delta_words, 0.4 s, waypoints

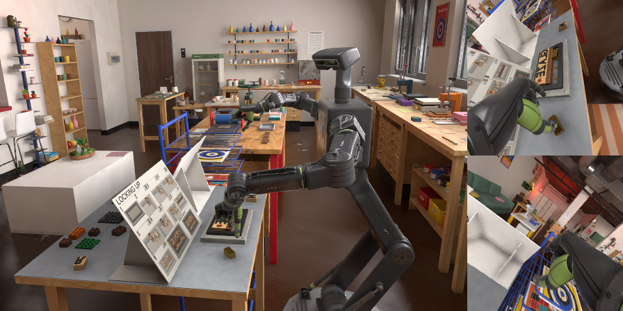R 11 338 1793, -51 86 -3, -86 -51 2, 37, tips 15 11 124, 15 82 126, 6 44 74, -10 40 66, -22 40 59. L -15 573 1152, 1 100 1, 33 0 -94, 39, tips 15 -10 124, 15 -83 125, 6 -44 74, -10 -40 66, -21 -39 60. Base. Camera 657, -1 26 96, 100 2 0

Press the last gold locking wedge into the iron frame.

R right 0 tipaway 0 open 1t500500500i500501500m500500500r500501499l501500499 L left 5 down 7 near 50 ccw 6 open 1t500500500i500500500m500500499r500500500l501500499 B500500500
